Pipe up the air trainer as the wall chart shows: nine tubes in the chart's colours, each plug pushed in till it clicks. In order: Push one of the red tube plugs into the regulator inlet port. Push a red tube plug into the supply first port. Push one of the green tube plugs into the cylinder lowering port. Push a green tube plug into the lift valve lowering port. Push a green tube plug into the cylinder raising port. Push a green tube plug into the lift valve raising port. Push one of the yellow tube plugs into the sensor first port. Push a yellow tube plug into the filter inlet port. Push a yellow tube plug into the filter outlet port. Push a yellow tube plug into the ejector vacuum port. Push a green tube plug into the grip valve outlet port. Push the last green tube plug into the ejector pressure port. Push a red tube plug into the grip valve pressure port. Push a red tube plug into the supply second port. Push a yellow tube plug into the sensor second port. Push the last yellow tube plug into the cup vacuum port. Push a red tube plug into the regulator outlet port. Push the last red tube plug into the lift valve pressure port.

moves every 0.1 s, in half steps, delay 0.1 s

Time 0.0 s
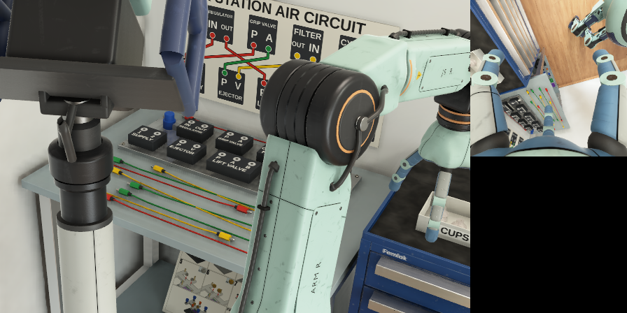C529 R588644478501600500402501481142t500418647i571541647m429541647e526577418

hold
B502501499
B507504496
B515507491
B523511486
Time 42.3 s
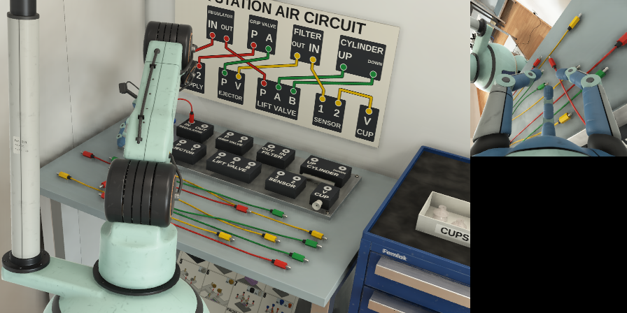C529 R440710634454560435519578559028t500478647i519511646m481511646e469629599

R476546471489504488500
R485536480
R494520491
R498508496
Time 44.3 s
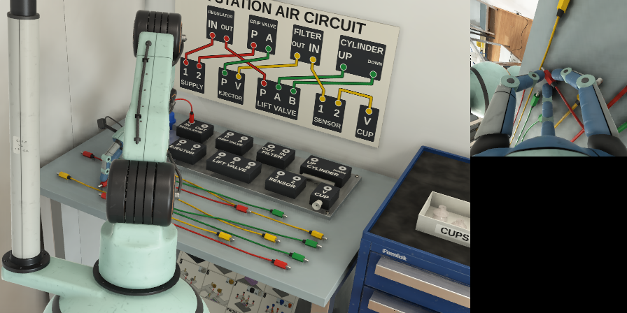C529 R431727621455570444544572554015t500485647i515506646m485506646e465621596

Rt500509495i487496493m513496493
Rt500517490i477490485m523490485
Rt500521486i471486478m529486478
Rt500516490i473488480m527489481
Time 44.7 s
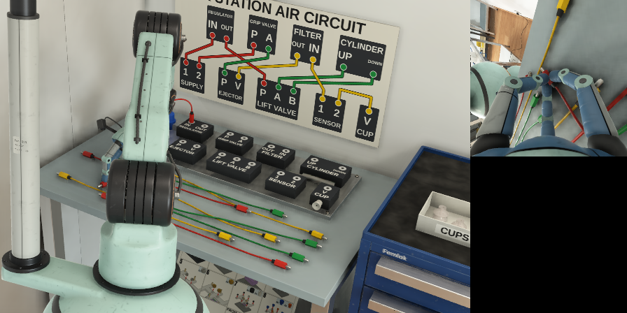C529 R431727621455570444544572554003t500493642i511502644m489502643e464622596

Rt500514491i474490481m525490482
Rt500514491i475489481
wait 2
R500486500
R501466503501500498500
R506444516510498490500
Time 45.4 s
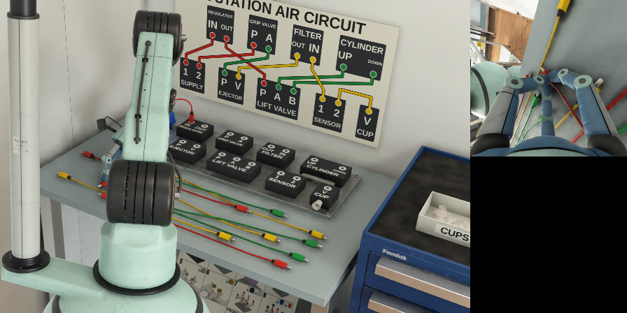C529 R431726621455570444544572554002t500495641i511502644m489502644e464621595

R515430532519496476500
R519438547528498463500
R518454558534500453500
R516468562538502448500
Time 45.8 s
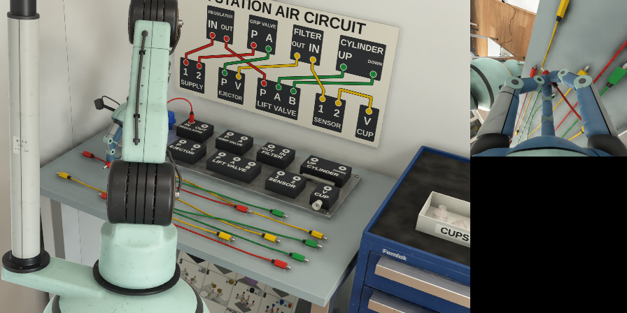C529 R435712629472586457557551565002t500495641i511502644m489502644e461607586

R515476563539504449500
R515478563543504452500
R514478565544502453500
R512480568549500453500
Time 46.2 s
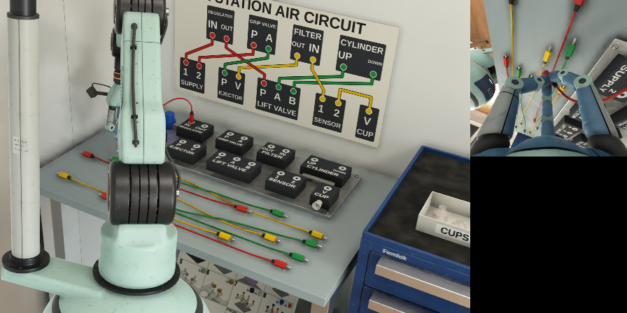C529 R439708642501598482569513572002t500495641i511502644m489502644e456603581

R510484570551498457500
R510488567551494460500
R510490570550490462500
R507496568548486465500
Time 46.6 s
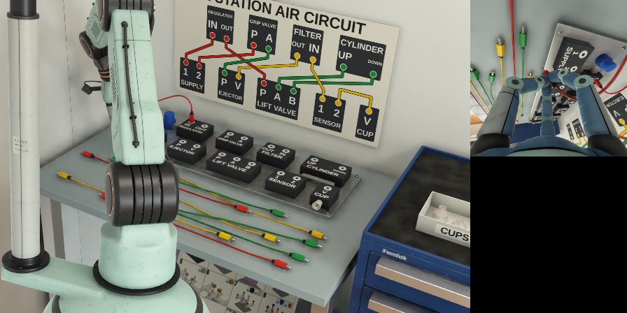C529 R442703658532593518564465568001t500496641i511502644m489502644e450601578

R505502564543484469500
R506514555537484474500
R507524543528486480500
R506530526515490488500
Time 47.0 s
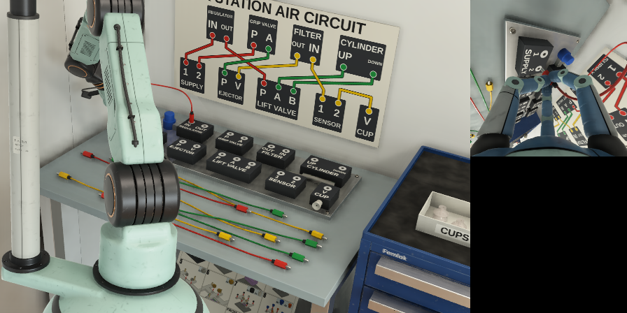C529 R444703673547574549547433557001t500496641i511502644m489502644e445605580

R505530513
R504524505503498499500
R503514502
hold
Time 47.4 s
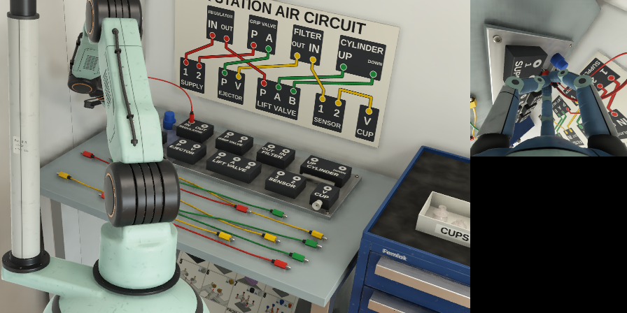C529 R445709677548568556541426554001t500496641i511502644m489502644e443609584

hold
R500502500
hold
hold
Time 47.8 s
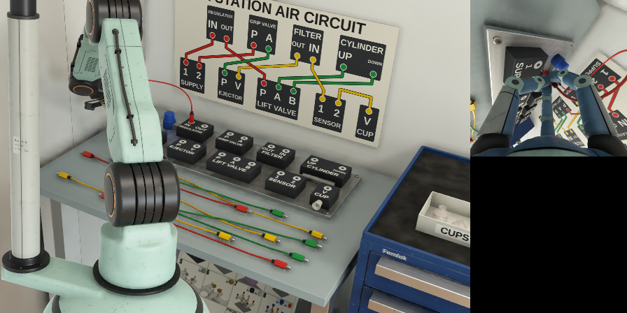C529 R445709677548568556541426554001t500496641i511502644m489502644e444609584

hold
hold
R503506499
R506514502498500499500
R505514503
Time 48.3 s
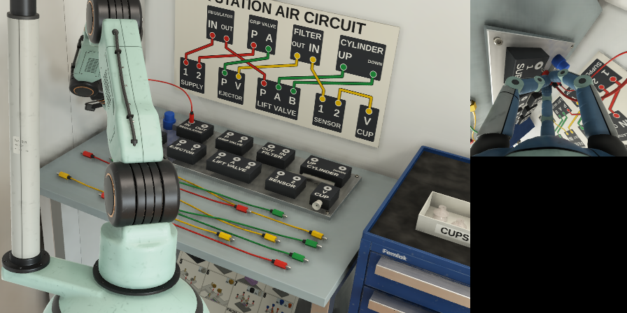C529 R446710677548568556541426554001t500496641i511502644m489502644e444610584

R502512501
R500512500
R500512500
R500512500
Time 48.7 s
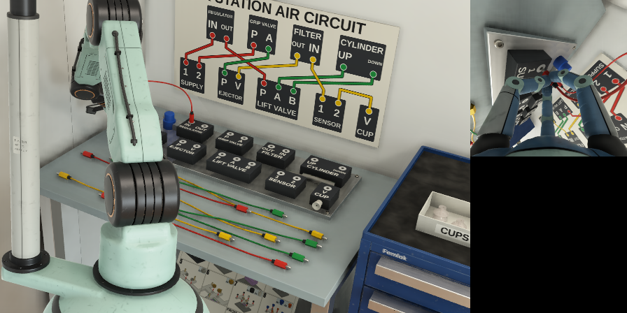C529 R446712678548567556540426554001t500497640i511503644m489503644e443611586

hold
hold
R500504500
R500498500
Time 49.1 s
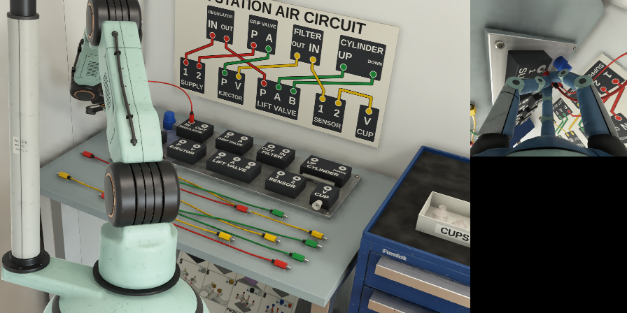C529 R446712678548567556540426554001t500497640i511503644m489503644e443611586

R498498499
hold
R498502499
R498504499
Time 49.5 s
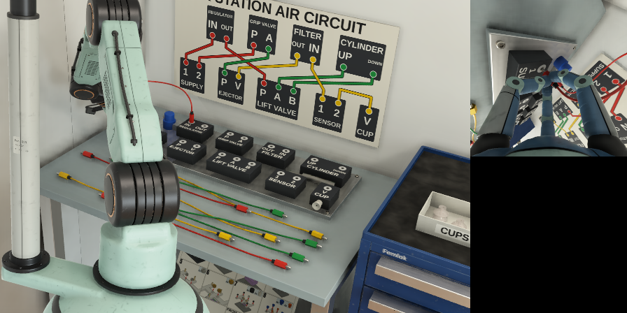C529 R446712677548568555540426554001t500497640i511503644m489503644e443611585

R500508500
R500510500
R500508500
hold
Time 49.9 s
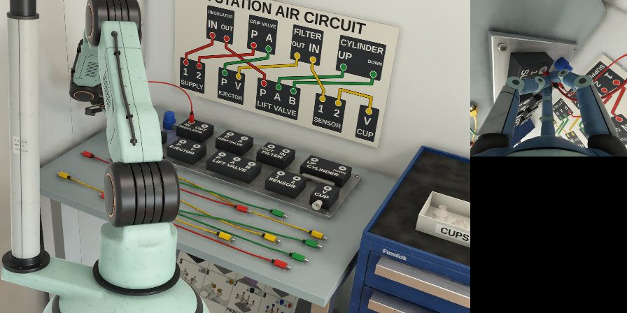C529 R445713677548568556540426554001t500497640i511503644m489503644e443612586

hold
hold
R500508500
R500514500
